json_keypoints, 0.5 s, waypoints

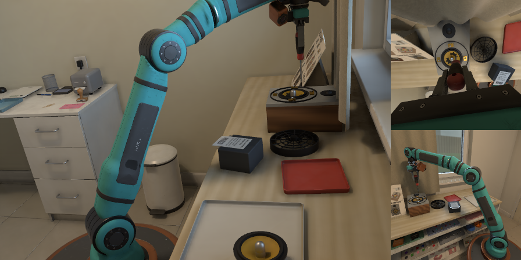R 635 580 328, 0 -1 -100, 20 -98 1, 32. Camera 740 -870 641, -33 86 -39, 94 30 -13
{"arm": {"points": [634.9, 580.3, 448.0, 630.0, 605.0, 327.8, 640.2, 554.4, 328.1]}}

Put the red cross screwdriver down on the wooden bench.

{"arm": {"points": [511.6, 604.5, 438.0, 528.4, 619.9, 317.9, 495.8, 586.9, 318.1]}}
